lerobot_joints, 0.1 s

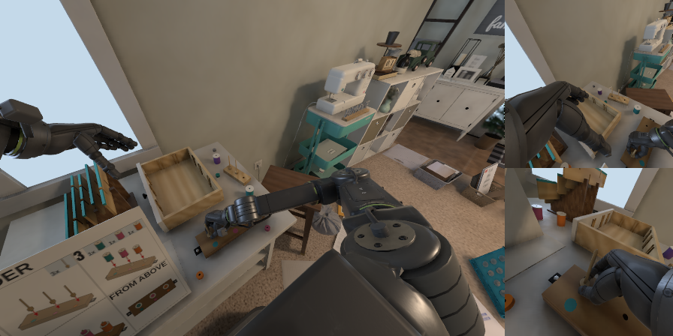R joints 42 54 -77 122 -152 44 -105, 419 -77 36, -9 42 -90, 97 24 1, 4, tips 14 28 104, 13 51 106, 6 37 53, -9 35 47, -18 35 43. L joints 78 34 -50 107 81 -79 53, 499 22 372, -20 -46 -87, -92 40 0, 81, tips 13 10 103, 18 -89 104, 3 -90 105, -11 -90 102, -24 -88 86. Torso joints 691. Base. Head -34 44. Camera 119 -47 606, 59 -41 -69, -56 -83 0
{"right_j1.pos": 42.4, "right_j2.pos": 53.7, "right_j3.pos": -77.1, "right_j4.pos": 122.2, "right_j5.pos": -152.2, "right_j6.pos": 43.8, "right_j7.pos": -105.5, "right_grip.pos": 5, "right_thumb_x.pos": 13.8, "right_thumb_y.pos": 27.7, "right_thumb_z.pos": 103.6, "right_index_x.pos": 13.1, "right_index_y.pos": 50.9, "right_index_z.pos": 105.5, "right_middle_x.pos": 5.8, "right_middle_y.pos": 37.5, "right_middle_z.pos": 52.8, "right_ring_x.pos": -8.7, "right_ring_y.pos": 34.9, "right_ring_z.pos": 47.3, "right_little_x.pos": -18.3, "right_little_y.pos": 35.5, "right_little_z.pos": 42.9, "left_j1.pos": 78.2, "left_j2.pos": 34.5, "left_j3.pos": -50.2, "left_j4.pos": 106.8, "left_j5.pos": 81.2, "left_j6.pos": -78.7, "left_j7.pos": 53.4, "left_grip.pos": 100, "left_thumb_x.pos": 12.6, "left_thumb_y.pos": 10.3, "left_thumb_z.pos": 103.3, "left_index_x.pos": 17.7, "left_index_y.pos": -89.0, "left_index_z.pos": 104.3, "left_middle_x.pos": 3.3, "left_middle_y.pos": -89.5, "left_middle_z.pos": 105.2, "left_ring_x.pos": -10.5, "left_ring_y.pos": -90.1, "left_ring_z.pos": 102.1, "left_little_x.pos": -23.6, "left_little_y.pos": -87.9, "left_little_z.pos": 85.7, "t1.pos": 691.4, "forward.pos": 0.0, "left.pos": 0.0, "turn_left.pos": 0.0, "pan.pos": -34.4, "tilt.pos": 43.9}

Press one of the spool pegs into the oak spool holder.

{"right_j1.pos": 42.7, "right_j2.pos": 53.5, "right_j3.pos": -77.1, "right_j4.pos": 122.7, "right_j5.pos": -151.9, "right_j6.pos": 44.9, "right_j7.pos": -105.4, "right_grip.pos": 0, "right_thumb_x.pos": 14.8, "right_thumb_y.pos": 37.7, "right_thumb_z.pos": 100.6, "right_index_x.pos": 15.1, "right_index_y.pos": 39.9, "right_index_z.pos": 101.5, "right_middle_x.pos": 5.8, "right_middle_y.pos": 37.5, "right_middle_z.pos": 52.8, "right_ring_x.pos": -8.7, "right_ring_y.pos": 35.9, "right_ring_z.pos": 47.3, "right_little_x.pos": -17.9, "right_little_y.pos": 35.1, "right_little_z.pos": 42.9, "left_j1.pos": 78.3, "left_j2.pos": 34.5, "left_j3.pos": -50.1, "left_j4.pos": 106.8, "left_j5.pos": 81.3, "left_j6.pos": -78.8, "left_j7.pos": 53.5, "left_grip.pos": 100, "left_thumb_x.pos": 12.6, "left_thumb_y.pos": 10.3, "left_thumb_z.pos": 103.3, "left_index_x.pos": 17.8, "left_index_y.pos": -89.0, "left_index_z.pos": 104.3, "left_middle_x.pos": 3.3, "left_middle_y.pos": -89.5, "left_middle_z.pos": 105.3, "left_ring_x.pos": -10.6, "left_ring_y.pos": -90.1, "left_ring_z.pos": 102.1, "left_little_x.pos": -23.6, "left_little_y.pos": -87.9, "left_little_z.pos": 85.8, "t1.pos": 690.9, "forward.pos": 0.0, "left.pos": 0.0, "turn_left.pos": 0.0, "pan.pos": -34.4, "tilt.pos": 43.9}
